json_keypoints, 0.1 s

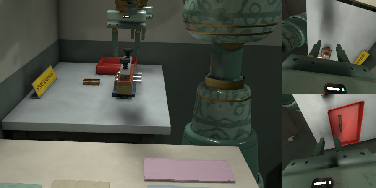R 297 -363 948, 1 -1 -100, 100 -5 1, 30. L 317 135 971, 0 0 -100, 100 -1 0, 50. Base. Camera 249 1390 1202, 2 -96 -27, -100 -2 3
{"right": {"points": [296.4, -361.5, 1067.6, 271.8, -361.3, 947.4, 322.2, -363.8, 947.7]}, "left": {"points": [316.7, 134.9, 1091.1, 351.7, 134.2, 971.1, 282.0, 134.9, 971.0]}, "base": [0.0, 0.0, 0.000]}

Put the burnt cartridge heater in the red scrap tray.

{"done": true}
